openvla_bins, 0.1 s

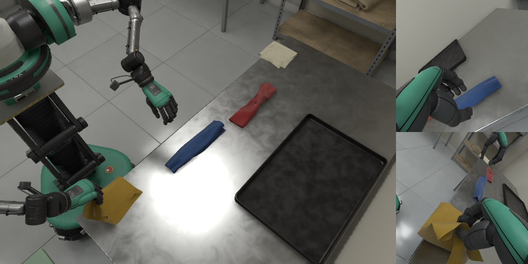R -350 215 989, 7 50 86, 60 -71 37, 0, tips 17 46 121, 23 58 126, 4 55 125, -13 51 122, -28 53 110. L -131 -50 1103, 12 67 73, -72 -45 53, 33, tips 15 -23 124, 21 -71 125, 4 -71 125, -13 -71 122, -28 -73 110. Base. Camera 1042, 0 -57 -82

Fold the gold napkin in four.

132 125 133 120 124 131 0 128 128 128 128 128 128 128 128 128 128 128 128 128 128 128 128 128 128 128 128 128 87 128 128 128 128 128 128 128 128 128 128 128 128 128 128 128 128 128 128
